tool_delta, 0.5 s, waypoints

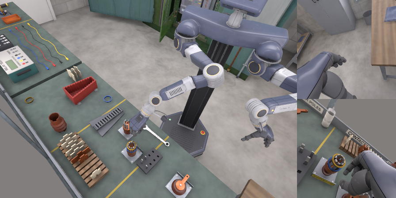R -8 908 473, -5 100 -4, -75 -7 -66, 4, tips 15 33 124, 15 61 125, 6 44 74, -10 41 66, -21 39 59. L 583 802 389, -9 99 -8, -98 -7 18, 96, tips 15 12 123, 21 -106 124, 4 -106 125, -13 -107 122, -28 -104 102. Base. Camera 1051, 5 78 62, 100 -6 0

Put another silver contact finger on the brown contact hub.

R599524535500500500500t500500500i500500500m500500500r500500500l500500500 L500500500500500500500 B500500500
